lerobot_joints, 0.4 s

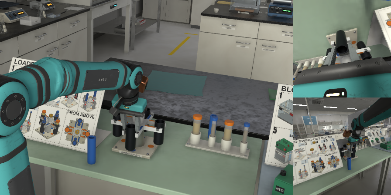R joints 30 -14 118 3 59 -11, 507 -244 923, 28 -10 -95, 35 94 0, 37. Camera -808 -219 1570, 92 -5 -38, -3 -100 6
{"j1.pos": 30.0, "j2.pos": -14.2, "j3.pos": 118.3, "j4.pos": 3.4, "j5.pos": 58.7, "j6.pos": -10.7, "grip.pos": 34}

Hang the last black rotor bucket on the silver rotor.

{"j1.pos": 29.9, "j2.pos": -14.2, "j3.pos": 118.3, "j4.pos": 3.0, "j5.pos": 58.7, "j6.pos": -10.5, "grip.pos": 49}
